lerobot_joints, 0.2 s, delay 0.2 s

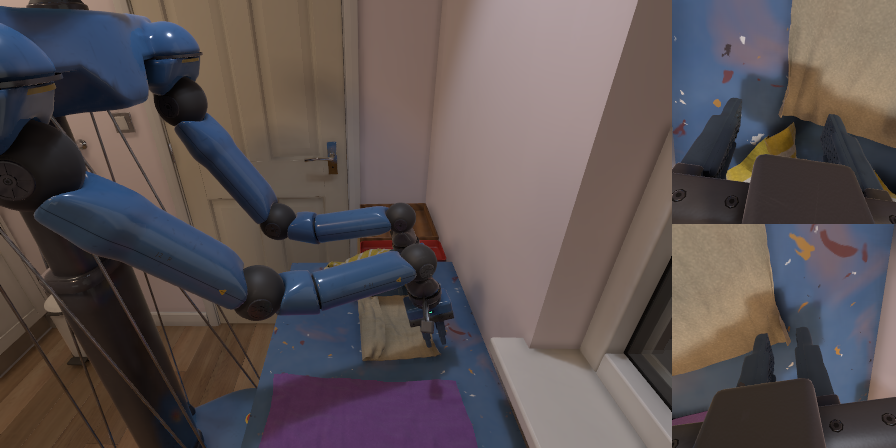R joints -20 36 59 -4 -81 -73, 659 -19 868, 24 1 -97, 97 6 24, 22. L joints -6 26 75 -2 -88 -81, 639 166 869, 22 1 -98, -97 -6 -22, 72. Torso joints 708. Base. Camera 494 -612 1504, -7 87 -48, 100 6 -5
{"right_j1.pos": -20.2, "right_j2.pos": 35.6, "right_j3.pos": 58.5, "right_j4.pos": -4.0, "right_j5.pos": -80.9, "right_j6.pos": -73.4, "right_grip.pos": 24, "left_j1.pos": -5.8, "left_j2.pos": 26.3, "left_j3.pos": 74.6, "left_j4.pos": -1.9, "left_j5.pos": -88.5, "left_j6.pos": -80.6, "left_grip.pos": 76, "t1.pos": 708.4, "forward.pos": 0.0, "left.pos": 0.0, "turn_left.pos": 0.0}

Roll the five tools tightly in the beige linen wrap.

{"right_j1.pos": -20.2, "right_j2.pos": 35.6, "right_j3.pos": 58.4, "right_j4.pos": -4.0, "right_j5.pos": -80.8, "right_j6.pos": -73.4, "right_grip.pos": 24, "left_j1.pos": -6.0, "left_j2.pos": 26.7, "left_j3.pos": 73.5, "left_j4.pos": -2.3, "left_j5.pos": -87.2, "left_j6.pos": -80.4, "left_grip.pos": 68, "t1.pos": 708.4, "forward.pos": 0.1, "left.pos": 0.0, "turn_left.pos": 0.0}
